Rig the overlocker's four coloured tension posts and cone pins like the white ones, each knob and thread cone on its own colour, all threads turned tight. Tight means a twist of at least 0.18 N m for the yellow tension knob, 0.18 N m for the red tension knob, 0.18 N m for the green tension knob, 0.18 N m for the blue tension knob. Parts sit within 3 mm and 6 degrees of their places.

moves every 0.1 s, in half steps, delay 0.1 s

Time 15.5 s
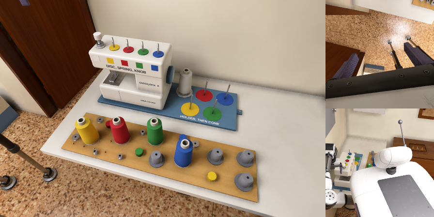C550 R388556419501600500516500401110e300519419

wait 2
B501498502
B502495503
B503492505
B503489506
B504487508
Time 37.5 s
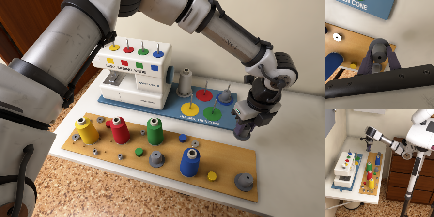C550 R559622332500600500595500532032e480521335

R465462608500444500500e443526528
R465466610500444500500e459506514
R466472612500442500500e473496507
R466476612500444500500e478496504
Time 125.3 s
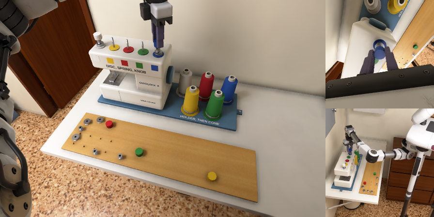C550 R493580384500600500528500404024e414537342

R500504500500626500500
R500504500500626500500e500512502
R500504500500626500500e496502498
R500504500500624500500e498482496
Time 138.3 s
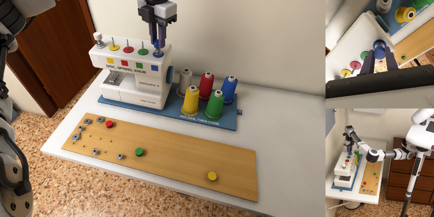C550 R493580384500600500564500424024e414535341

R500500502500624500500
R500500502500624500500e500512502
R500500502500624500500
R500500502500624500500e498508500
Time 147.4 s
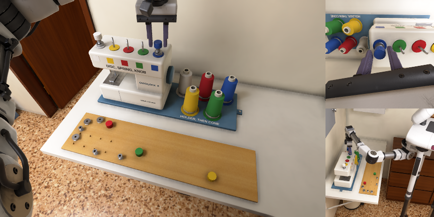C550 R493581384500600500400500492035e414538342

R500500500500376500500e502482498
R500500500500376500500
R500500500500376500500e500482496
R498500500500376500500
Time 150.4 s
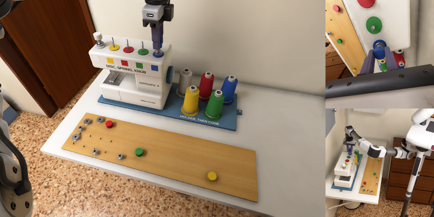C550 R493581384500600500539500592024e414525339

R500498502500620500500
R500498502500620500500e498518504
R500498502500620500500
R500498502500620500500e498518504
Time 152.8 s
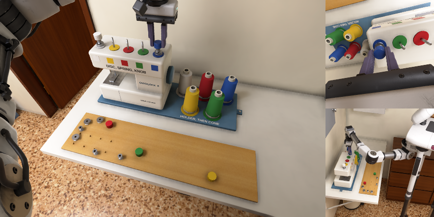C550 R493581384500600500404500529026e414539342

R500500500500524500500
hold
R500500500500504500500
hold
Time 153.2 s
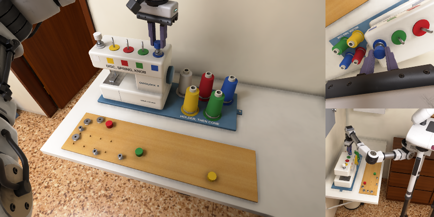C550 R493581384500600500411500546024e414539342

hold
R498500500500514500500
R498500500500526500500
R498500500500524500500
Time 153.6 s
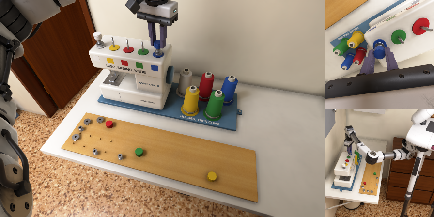C550 R493581384500600500414500551024e414540343

hold
hold
hold
R498500500500502502511
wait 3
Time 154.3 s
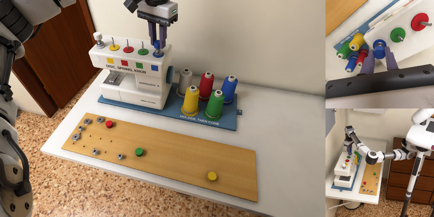C550 R493581384500600500418500557024e414540343

hold
hold
R502488500500500500500
R502468498
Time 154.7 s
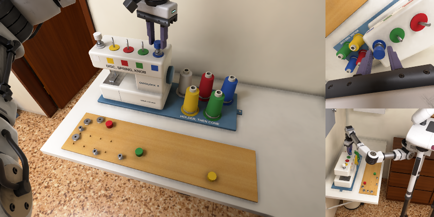C550 R492581384500600500418500558035e414540343

R491444495500498500500e495450488
R475428489500492500500e482428478
R450434479500486500500e456440468
R422460468500480500500e430472461
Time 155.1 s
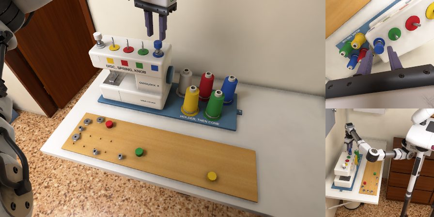C550 R491571383500600500417500556035e413532341

R403492462500478500500e409498453
R397518459500476500500e404512448
R401536458498476500500e408522445
R403548460498474500500e414526443
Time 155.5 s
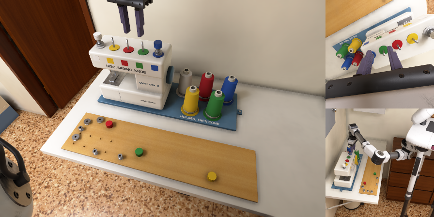C550 R471569375500600501409500541035e392530329

R408556463498476500500e419530440
R412564465500476500500e425534438
R416570465500476500500
R418574466500474500500
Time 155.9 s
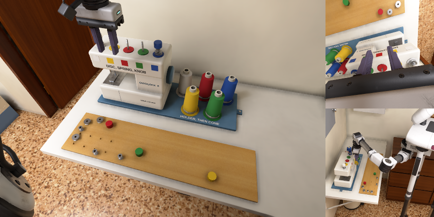C550 R452580368500600501403500525035e376537316

R422578468498476500500e445540435
R429582471498476500500
R433588473500476502500
R437592474500476502500
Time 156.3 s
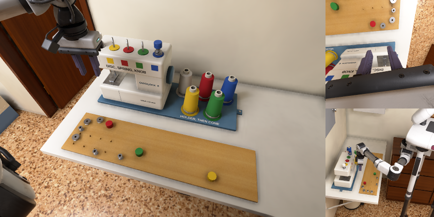C550 R439594362500600500401500510035e368544306

R443596478500476500500e468546443
R450600481500476500500
R458602484500476500500
R468606487500476500500
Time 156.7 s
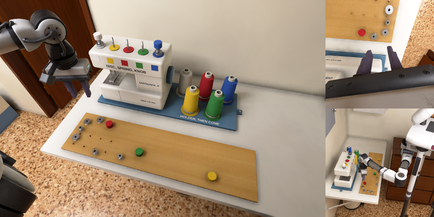C550 R427613357500600500400500494035e361554295

R479596492500478500500
R489576495500482500500e501532492
R496552498500488500500e502518498
R498532500e502512500
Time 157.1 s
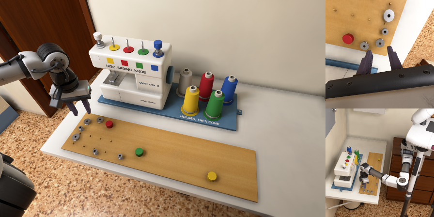C550 R423632355501600500402500479035e360564290

R500516500
hold
R500500500
hold
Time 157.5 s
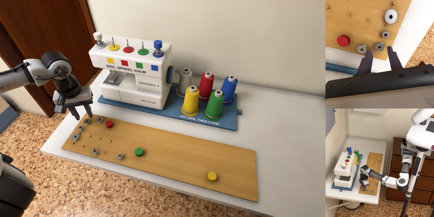C550 R422637355500600500403500476035e361566290

hold
R500514500
R500528500
R500538500
R500536500500500500497
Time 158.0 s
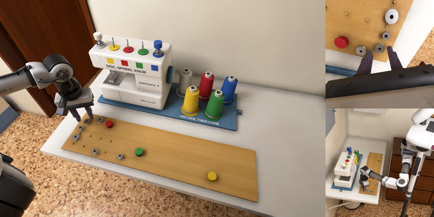C550 R422640355500600500403500476035e361567290

R500526500
R500514500
R500504500500500500497
R500500500500500500497
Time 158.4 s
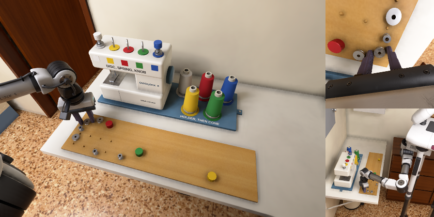C550 R422645355500600500403500476032e361570290

hold
R500500500500500502497
hold
R500500500500500500497
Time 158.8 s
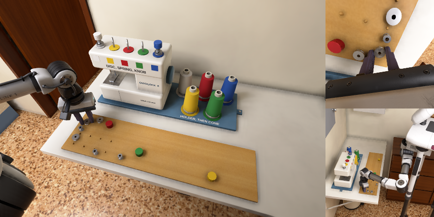C550 R422645355500600500403500476026e361570290

hold
R500500500500500500497
hold
R500500500500500500497
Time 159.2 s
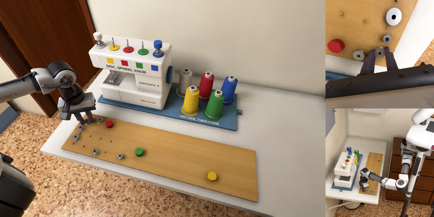C550 R422645355500600500403500476023e361570290

R500496500
R500480500
R500456500
R504426502500494500500
R509404505500488500500
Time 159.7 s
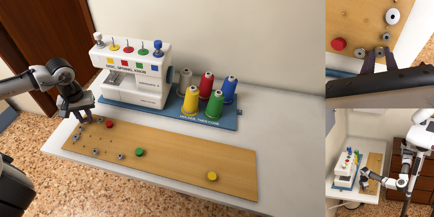C550 R422639355500600500403500476023e361567290

R515394508500482500500
R521392510500476500500e505448524
R530394515500472500500e510446533
R536396520500472500500e517444544
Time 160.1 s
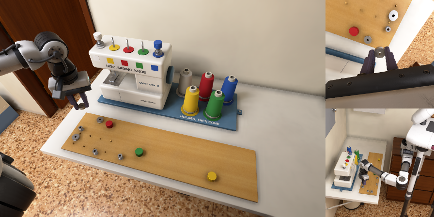C550 R425621357500600500406500465023e361559293

R545400525500472500500
R551404529500472500500
R560412532500472500500
R566418537500472500500e547450567
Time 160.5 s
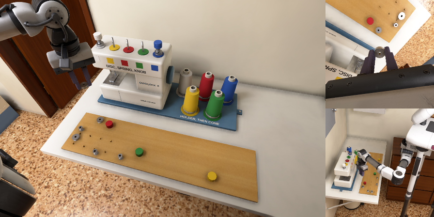C550 R433600361500600500415500447023e365549302

R573426543500474500500e555444569
R577432544500474500500
R581438546500472500500
R585446547500472498500
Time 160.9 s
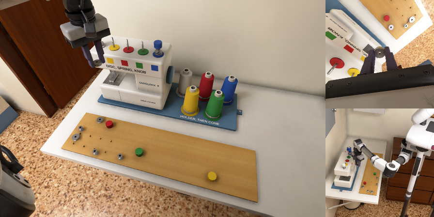C550 R447585369500600500427500432023e376539316

R590454551500472498500e579462562
R592462553502472500500
R592472553502472500500
R585482547502474500500
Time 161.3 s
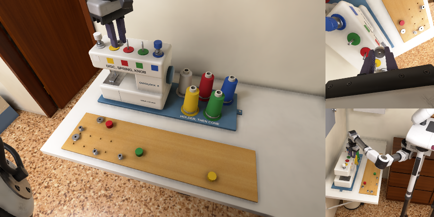C550 R465575380500600500442500419023e392531329

R564494537500478500500
R541506524502484500500e540494520
R519514512
R507514505
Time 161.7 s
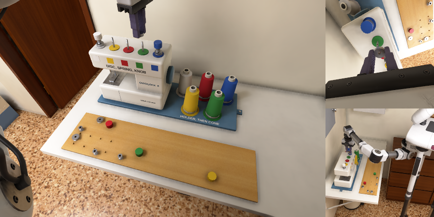C550 R479573387500600500455499411023e406530337

R500510502500498500500
hold
R500500498500500500500
hold
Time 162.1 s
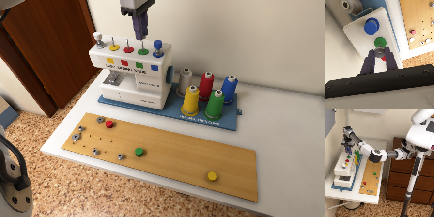C550 R480575388500600500457500410023e406530337

hold
hold
R498510500
R496522500
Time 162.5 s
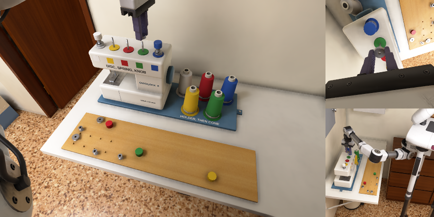C550 R480575388500600500456500410023e406530337

R498526500
R500522500
R500522500
R500528500
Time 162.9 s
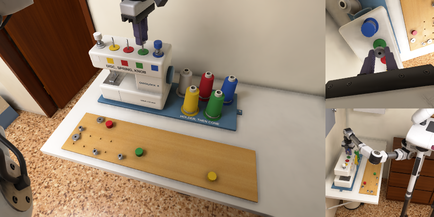C550 R479580388500600500456500410023e405533337

R500534500e496512500
R500534500e496510500
R500526500
R500516500
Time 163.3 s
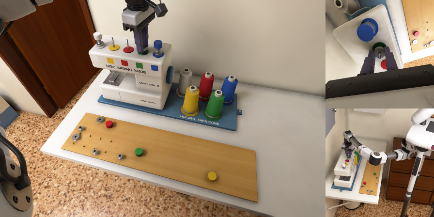C550 R479587388500600500456500410023e404536338

R500510500
hold
hold
R500502500500500500512
hold
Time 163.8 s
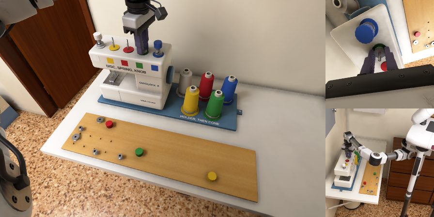C550 R479588388500600500456500410023e404536338

hold
R500500500
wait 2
R500488500
R500466500
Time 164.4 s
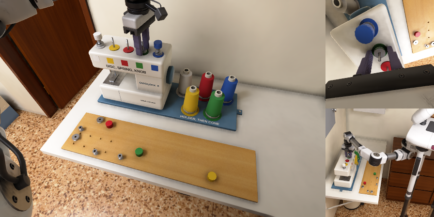C550 R479588388500600500456500410035e404536338

R500444500
R500428498e507460493
R496436482
R489458457
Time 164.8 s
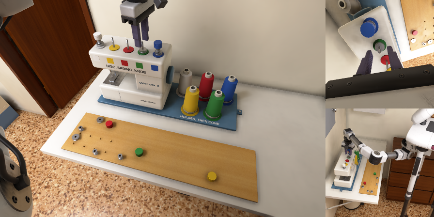C550 R479579388500600500456500410035e405532337

R481492430
R474516408e440504466
R471534396498500500500e436508461
R471546394e437514460
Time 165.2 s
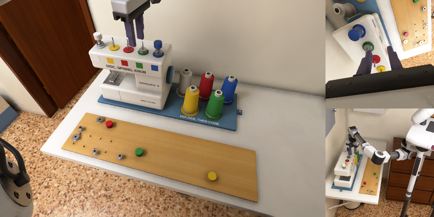C550 R476574375500600501456501410035e398529332

R471556398e442522462
R474564402e450526465
R474574408e454532467
R477582418e463534472
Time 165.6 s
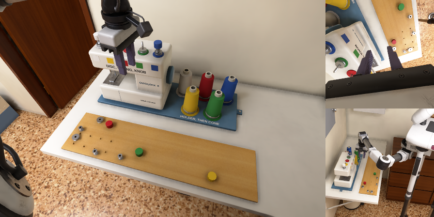C550 R471585355500600501456501410035e386533324

R483580437
R490570459
R494552479
R497534490
